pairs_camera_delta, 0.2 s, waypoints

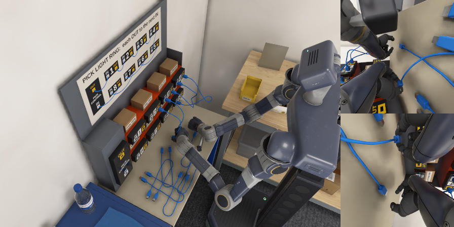R 163 77 1575, 32 0 95, -88 -36 30, 15, tips 15 26 124, 15 68 125, 6 44 74, -10 40 66, -21 39 60. L 27 138 1506, -59 16 79, -58 61 -54, 3, tips 15 -33 125, 16 -59 126, 7 -45 63, -10 -43 55, -22 -41 51. Base. Camera 1280, 1 -65 -76

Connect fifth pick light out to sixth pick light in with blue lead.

R: position x=-6 y=+11 z=-9 rotation rx=+0.5 ry=-1.4 rz=-1.7 grip=-1 thumb thumb_x=+1 thumb_y=+0 thumb_z=-1 index index_x=+0 index_y=+0 index_z=+0 middle middle_x=+0 middle_y=+0 middle_z=+1 ring ring_x=+0 ring_y=-1 ring_z=+0 little little_x=+0 little_y=+0 little_z=-1 | L: position x=-1 y=+7 z=-5 rotation rx=+0.0 ry=+0.0 rz=+0.0 grip=-3 thumb thumb_x=+2 thumb_y=-18 thumb_z=-6 index index_x=+3 index_y=+20 index_z=-8 middle middle_x=+0 middle_y=+0 middle_z=+0 ring ring_x=+0 ring_y=+0 ring_z=+0 little little_x=+0 little_y=+0 little_z=+0 | base forward=+0 left=+0 turn_left=+0.0
